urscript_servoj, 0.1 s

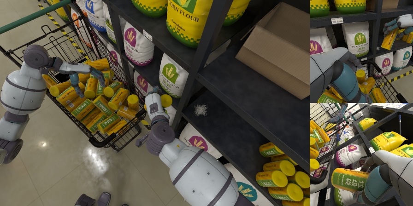R joints 80 57 -86 126 5 -48 47, 669 -107 1011, 59 -6 -81, 61 69 40, 52, tips 22 21 153, 30 95 154, 6 93 154. L joints 32 28 3 113 66 -94 3, 598 230 996, -23 -41 -88, -88 48 1, 91, tips 21 -2 153, 29 -113 155, 6 -113 154. Torso joints 528. Base. Camera 348 -226 1675, 42 19 -89, 44 -90 2
servoj([1.3921, 0.9882, -1.5045, 2.2060, 0.0819, -0.8427, 0.8226]) # right
rq_move(143) # right
set_thumb([0.022, 0.021, 0.153]) # right
set_index([0.030, 0.095, 0.154]) # right
set_middle([0.006, 0.093, 0.154]) # right
servoj([0.5518, 0.4824, 0.0533, 1.9648, 1.1490, -1.6450, 0.0605]) # left
rq_move(61) # left
set_thumb([0.021, -0.002, 0.153]) # left
set_index([0.029, -0.113, 0.155]) # left
set_middle([0.006, -0.113, 0.154]) # left
set_torso([0.528])
set_base([0.000, 0.000, 0.0000])

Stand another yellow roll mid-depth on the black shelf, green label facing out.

servoj([1.3787, 1.0874, -1.5216, 2.2184, 0.0699, -0.8370, 0.8090]) # right
rq_move(175) # right
set_thumb([0.023, 0.042, 0.149]) # right
set_index([0.030, 0.084, 0.153]) # right
set_middle([0.006, 0.087, 0.152]) # right
servoj([0.4961, 0.5311, 0.0240, 2.0105, 1.1620, -1.6310, -0.1541]) # left
set_thumb([0.022, -0.003, 0.154]) # left
set_index([0.029, -0.114, 0.155]) # left
set_base([0.000, 0.000, 0.0003])
